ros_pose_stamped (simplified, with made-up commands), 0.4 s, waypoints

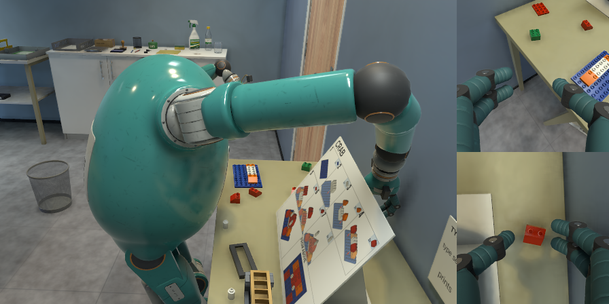R 513 -225 873, 16 25 -95, 94 -32 8, 41, tips 0 -30 145, 12 28 147, -12 29 147. L 377 364 970, 46 -62 -64, -81 -59 -1, 45, tips 0 31 146, 12 -31 146, -12 -30 147. Base. Camera -91 -897 1422, 25 87 -43, 97 -26 2
right_pose: {position: {x: 0.5128, y: -0.2247, z: 0.8730}, orientation: {x: -0.800, y: -0.580, z: -0.142, w: 0.056}}
right_gripper: {position: 0.0410}
right_thumb: {thumb_x: 0.0000, thumb_y: -0.0296, thumb_z: 0.1453}
right_index: {index_x: 0.0115, index_y: 0.0284, index_z: 0.1468}
right_middle: {middle_x: -0.0115, middle_y: 0.0286, middle_z: 0.1467}
left_pose: {position: {x: 0.3774, y: 0.3645, z: 0.9699}, orientation: {x: 0.805, y: -0.413, z: 0.382, w: 0.189}}
left_gripper: {position: 0.0448}
left_thumb: {thumb_x: 0.0000, thumb_y: 0.0314, thumb_z: 0.1458}
left_index: {index_x: 0.0115, index_y: -0.0306, index_z: 0.1464}
left_middle: {middle_x: -0.0115, middle_y: -0.0305, middle_z: 0.1468}
base: {forward: 0.0000, left: 0.0000, turn_left: 0.000}

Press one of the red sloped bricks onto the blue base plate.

right_pose: {position: {x: 0.5143, y: -0.2277, z: 0.8698}, orientation: {x: -0.803, y: -0.576, z: -0.143, w: 0.051}}
right_gripper: {position: 0.0415}
right_thumb: {thumb_x: 0.0000, thumb_y: -0.0302, thumb_z: 0.1456}
right_index: {index_x: 0.0115, index_y: 0.0288, index_z: 0.1470}
right_middle: {middle_x: -0.0115, middle_y: 0.0290, middle_z: 0.1467}
left_pose: {position: {x: 0.3773, y: 0.3647, z: 0.9695}, orientation: {x: 0.805, y: -0.413, z: 0.381, w: 0.190}}
left_index: {index_x: 0.0115, index_y: -0.0307, index_z: 0.1463}
left_middle: {middle_x: -0.0115, middle_y: -0.0306, middle_z: 0.1468}
base: {forward: -0.0002, left: 0.0003, turn_left: 0.000}
